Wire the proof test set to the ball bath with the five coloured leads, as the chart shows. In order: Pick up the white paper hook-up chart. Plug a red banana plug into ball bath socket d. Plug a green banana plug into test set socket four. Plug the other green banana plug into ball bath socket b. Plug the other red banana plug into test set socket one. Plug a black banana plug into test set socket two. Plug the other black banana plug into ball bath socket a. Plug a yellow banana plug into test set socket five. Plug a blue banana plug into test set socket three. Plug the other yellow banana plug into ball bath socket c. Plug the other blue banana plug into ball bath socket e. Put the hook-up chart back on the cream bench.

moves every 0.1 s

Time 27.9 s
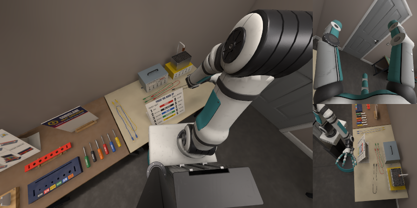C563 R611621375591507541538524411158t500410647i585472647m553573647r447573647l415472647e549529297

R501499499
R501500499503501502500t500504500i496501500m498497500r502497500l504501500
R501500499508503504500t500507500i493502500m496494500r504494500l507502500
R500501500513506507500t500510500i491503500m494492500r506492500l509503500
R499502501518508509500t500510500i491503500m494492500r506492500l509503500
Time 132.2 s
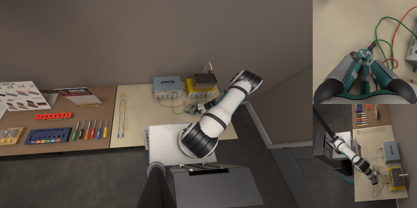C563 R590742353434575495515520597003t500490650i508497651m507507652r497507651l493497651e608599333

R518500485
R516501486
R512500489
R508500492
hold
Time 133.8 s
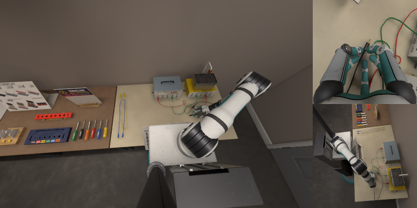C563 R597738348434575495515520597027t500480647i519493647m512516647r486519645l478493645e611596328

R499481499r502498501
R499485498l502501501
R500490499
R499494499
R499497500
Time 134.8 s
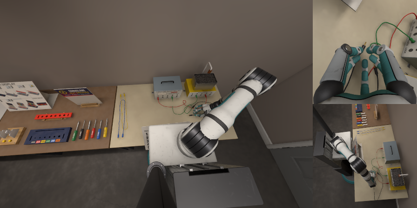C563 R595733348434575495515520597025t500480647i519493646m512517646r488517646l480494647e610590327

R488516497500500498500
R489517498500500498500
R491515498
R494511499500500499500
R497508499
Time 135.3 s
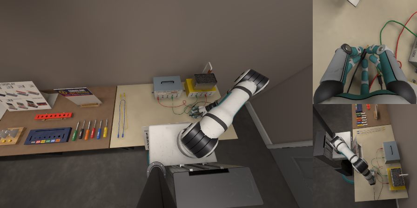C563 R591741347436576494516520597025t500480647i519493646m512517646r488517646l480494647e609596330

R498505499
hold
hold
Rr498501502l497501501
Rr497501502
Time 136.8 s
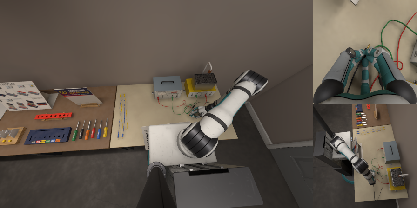C563 R591742347436576494516520597010t500488646i512496646m507510646r492513646l486494646e609597330

Rt500503497i495502496m496495496r504492496l509504496
Rt500501499i498501499m498498499r502495498l505503498
Rt500503499i495502498m497496498r503493497l507504497
Rm497496497
Ri495502497r503493496
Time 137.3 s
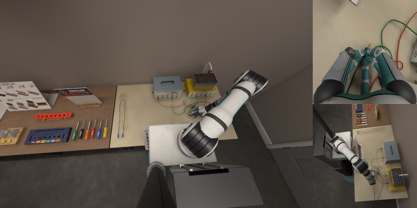C563 R591742347436576494516520597007t500489645i511496645m506508645r494512646l489494646e609597330

Ri495502497m497496497r503493496l507504496
Rt500503498
hold
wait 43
R499497499
R499493499
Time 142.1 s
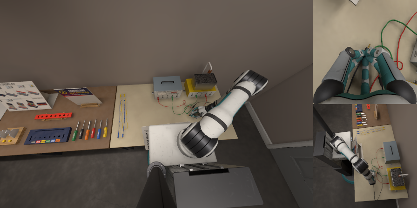C563 R591742347436576494516520597007t500489645i511496645m506508645r494511646l489494646e609597330

R500487499
R500482499
R499479499
R499479499
R499484499
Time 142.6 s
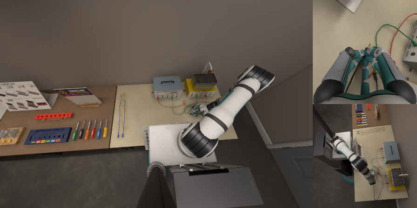C563 R591733347436577494516520597007t500489645i511496645m506508645r494511646l489494646e608588329

R500491499
R499496499
R499498499
hold
hold
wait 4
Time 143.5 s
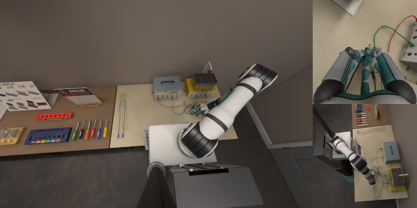C563 R591731347436576494516520597007t500489645i511496645m506508645r494511646l489494646e607586328

hold
hold
R496492500500504500500
R492486502500509500500
R483485506500514500500
R472488509501518500500
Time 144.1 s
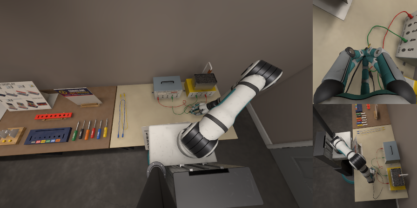C563 R585726350436576505531520593007t500489645i511496645m506508645r494511646l489494646e606581327

R463492512501522500500
R459495514500524501500
R459497513500523501500
R461499511501522500500
R463501509501521500500
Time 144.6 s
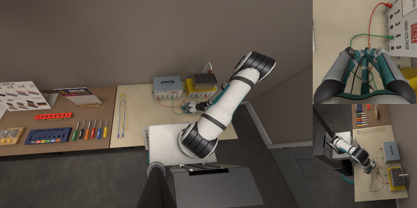C563 R564724358443576531567521572007t500489645i511496645m506508645r494511646l489494646e597575332

R465501509501520500500
R466502509501520501500
R465503509501520501500
R464504510501520500500
R464505510501520500500
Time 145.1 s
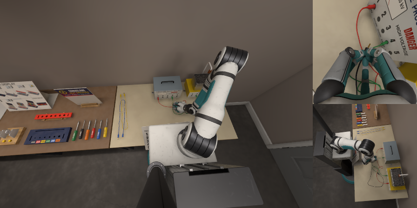C563 R545726364458576550588521542007t500489645i511496645m506508645r494511646l489494646e579577344

R465505510501520500500
R467505510501519500500
R469506509502518500500
R471507510502517500500
R474507512501516500500
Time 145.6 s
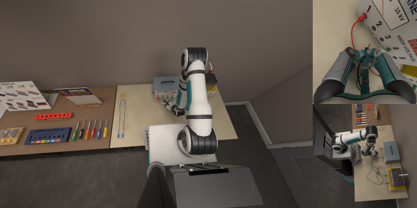C563 R529730370478575562597521510007t500489645i511496645m506508645r494511646l489494646e545583353

R476507514501515500500
R479507515501514500500
R483507516501512500500
R489505515501509500500
R494503513501507500500
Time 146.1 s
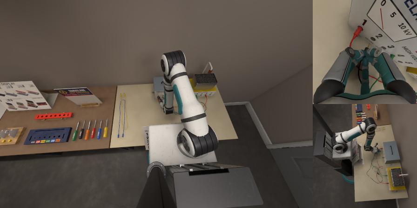C563 R520734379492574566597521489007t500489645i511496645m506508645r494511646l489494646e522586350

R498502509
R499500504500502500500
R500499501
hold
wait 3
R503499499
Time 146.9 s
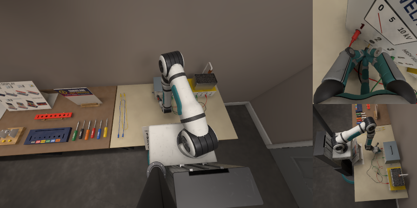C563 R519734381494574567597521486007t500489645i511496645m506508645r494511646l489494646e520587350

hold
hold
hold
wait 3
R501499501500501500500
R500498503500502500500
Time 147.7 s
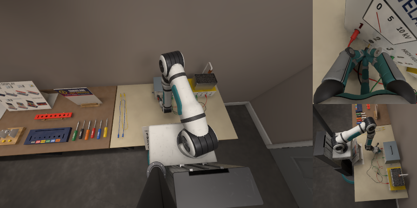C563 R520734381495574567597521485007t500489645i511496645m506508645r494511646l489494646e520587350

R500498503500502500500
R500498503500502500500
R501499503
R501499502
R501501501
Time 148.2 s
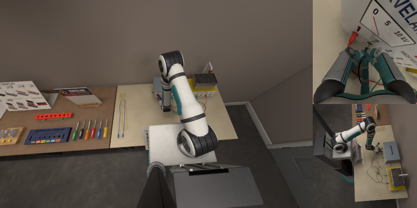C563 R520734383496575567596521483007t500489645i511496645m506508645r494511646l489494646e519586349

R502501501
R501500502
R500499502
R501498501
R501498500
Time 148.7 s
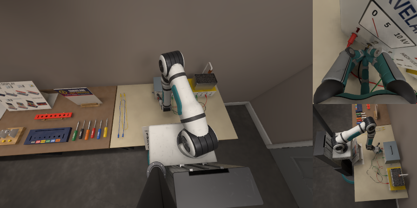C563 R520734384496575567596520483007t500489645i511496645m506508645r494511646l489495646e520586350

Rl507504496
hold
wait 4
R501499502
R501499505501501501500
R501498507
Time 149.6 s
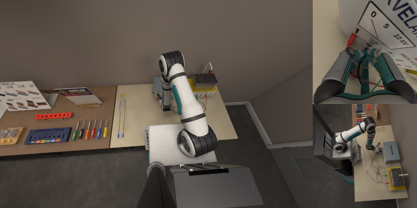C563 R520734385496574567596521482007t500489645i511496645m506508645r494512646l488495646e520586350

R500497509501500500500
R500498510
R500497510
R500497511
R499497513
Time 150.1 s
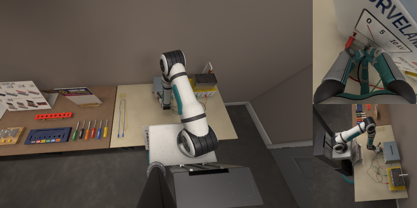C563 R520734387496575566596521482007t500490645i511496645m505508645r492512646l486495647e521585350

R499497514r505492496
R500498514
R500499510t500501500i498501499m500498499r504495497l507502497
hold
R499500510
Rt500501500
R499501510
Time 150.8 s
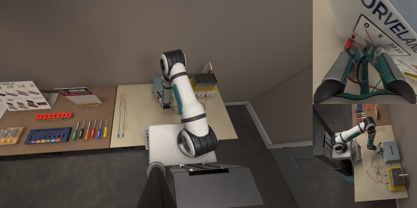C562 R520734389496575566596520482008t500490645i511497645m505508645r491512647l485495647e521585351

R500501509
R500501505
R500501500
R501501498
R501501497m499498499
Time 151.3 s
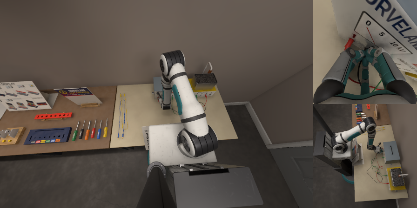C563 R520734388496574567596521482007t500489646i511496645m506508645r493512646l488495646e521586350

R501500497
Rt500501499r501495498
hold
Rt500502498i495501497m497496498r502493497l507504496
Rt500504498i494502497m497495497r503492496l508504496
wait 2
Rt500500499i498501498m499500499r501496498l503503497
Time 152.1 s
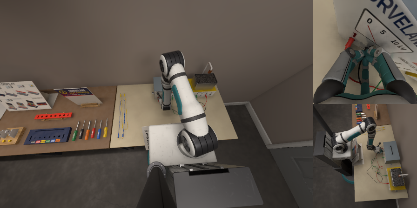C563 R520734387496574567596521482005t500490645i511496645m506507645r494511646l489495646e520586350

Rt500494501i504499500m503505501r497501500l497501499
Rt500491501i508498501m506509502r494505501l492499500
Rt500492502r493505501l492499501
Rt500495501r494505501l492499501
Rr497502500l497500500
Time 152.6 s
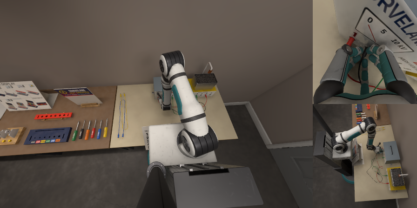C563 R520734387496574567596521482024t500480647i519494646m512516647r488517647l480493647e520586350

Rr500501500
R501498499
R503491494500498500500r501500500
R506483489500495500500
R514478486500491500500i501500500
R522478486500487500500
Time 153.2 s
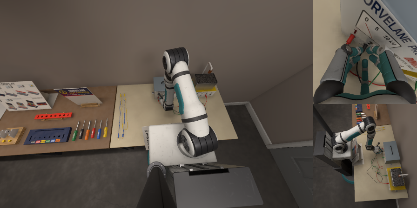C563 R522728383491574567597521490025t500480647i519494646m512516647r488517647l480494646e526580349

R530483487500485500500
R534489490500484501500
R536493493500483501500
R537496494499483500500
R539498496499482500500
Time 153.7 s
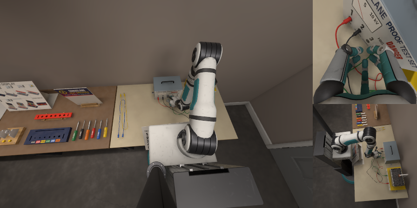C563 R539723378472574560596521519025t500480647i520494646m512516647r488517647l480494646e558575349

R541499497500482500500
R543499498500482500500
R542500498500482500500
R541501498500482500500
R540501498499482500500
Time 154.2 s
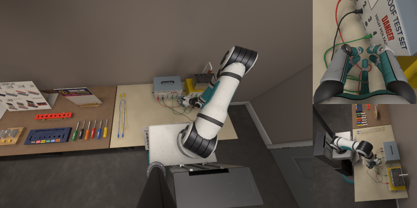C563 R561723377453574548584520550025t500480647i520494646m512516647r488517647l480494646e586575339

R541501499499482500500
R542501499499482500500
R545502498500480500500
R548503498500478499500
R549503498499477499500
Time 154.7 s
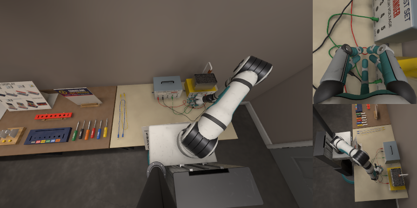C563 R586724377439575528560520577025t500480647i520494646m512516647r488517647l480494646e601582333

R548503498499478499500
R545504497500478499500
R541505496500479500500
R536507497500481500500
R529508497500483499500
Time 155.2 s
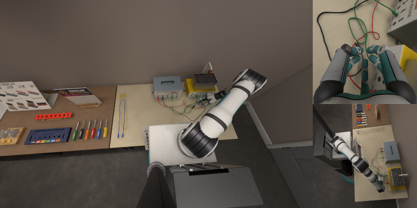C563 R610727375434575501525521594025t500480647i520494646m512516647r488517647l480494646e608598331

R520509497500485499500
R512511497500487500500
R505512497500490500500
R499511497500492499500
R497507498
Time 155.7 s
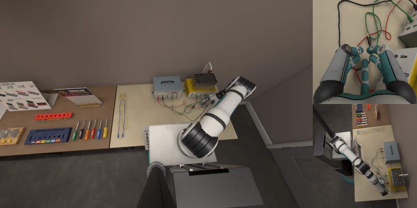C563 R617733373435575486504521598025t500480647i520494646m512516647r488517647l480494646e609611333

R497503499501498500500
R498501499
hold
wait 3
R498499499
R497499499
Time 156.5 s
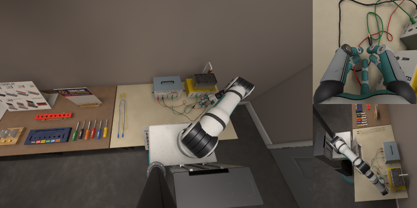C563 R616735373436575486502520598025t500480647i520494646m512516647r488517647l480494646e609612333

hold
hold
hold
R485502501499498500500
R472505503499496501500
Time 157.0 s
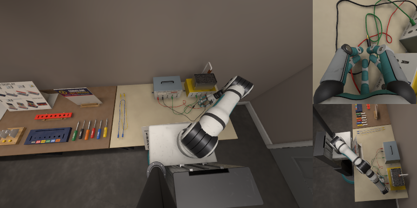C563 R611736374436575484500521598025t500480647i520494646m512516647r488517647l480494646e607611334

R467509503500495502500
R470511502500495502500
R479510501500496501500
R488508500
R494506499500499500500
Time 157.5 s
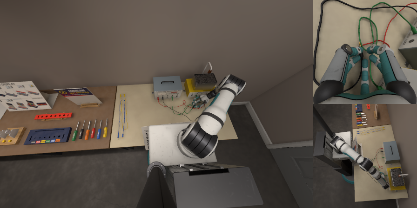C563 R600741374435573479493521597025t500480647i520494646m512516647r488517647l480494646e602614339

R496504499
R498502499
Rl500500501
R499501499r498500501
Rr497500501l498501502
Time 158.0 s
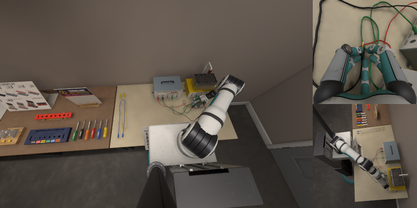C563 R600742375436573479492521597023t500480647i520494646m512516647r490516646l483493646e602615339

hold
hold
Rr496501501l496501501
Rt500502500i499500500m499499500r498500501l498501501
R497501497t500506500i496501500m497496500r501497501
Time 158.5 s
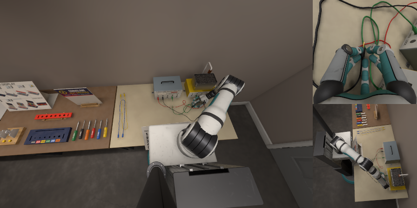C563 R600742375436574479492521597022t500481647i519494646m512516647r490516646l483493646e602615339

R496500496i492502501l499501501
R496500497t500506500i495501500m497496500r501496501
Rt500505500i495502500m497495500r502495500
Rt500501499i497501499m499499499r501498499l500501500
Rt500504498i492503497m496495497r504494497l506503498
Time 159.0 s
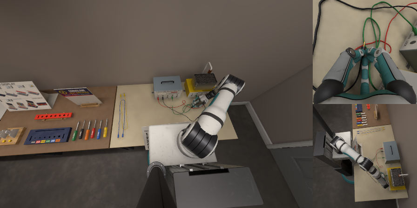C563 R599742374436573479492521597010t500488647i513496647m508510647r492511647l484494646e602614339

Rt500506496i490503495m495493495r505492495l508504496
Rt500506497
Rt500503499i495501498m498496498r502496498l504502499
Rt500501500i496501498m498498499l502502499
R499497499r501498499
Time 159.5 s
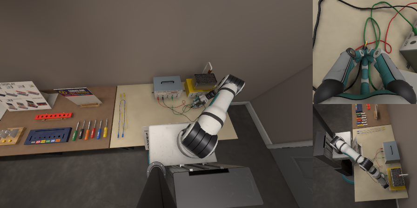C563 R599742374435573479492521597006t500490646i510497646m507509646r494509646l487495646e602614339

R499494499t500502499
R499488499m498497498
R500483499
R500483499t500503499i495501497m497496498r502497498l504502498
R500490499i494502497r503496498
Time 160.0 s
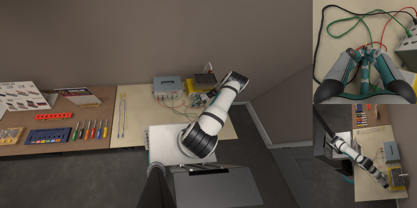C563 R599736374436573479493521597006t500490646i510497646m507509646r494509646l486495646e602608339

Rt500504498i493502496m496495497r503495497l505502497
Ri492502496m496494496r504495497l506503497
R499499499i493502496m496495497l505503497
R497498498t500502499i495501498m498497498r502497498l503502499
R492496497
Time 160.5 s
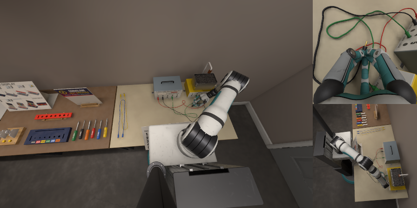C563 R598735373435573479492521597005t500490646i510497647m506509646r494509646l487495646e601607339

R486495495
R479496492
R474497491
R475497491i494502497m497496498l504502498
R486497495t500503498i493502496m497495497r503496497l505503497
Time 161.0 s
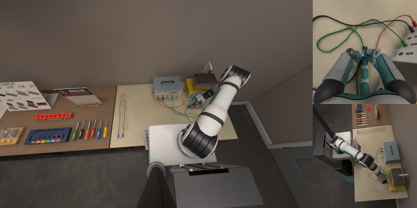C563 R587734369436574479492521597005t500490646i510497647m507509646r494509646l487495646e598600341

R496498498t500504498m496495497r503495497
Ri492502495m496494496r504495496l506503496
Rt500502499i495501497m498497498r502497498l503502498
R496498498t500503498i493502496m497495497r503496497l505503497
R491497496t500502499i495501498m498497498r502497499l503502499
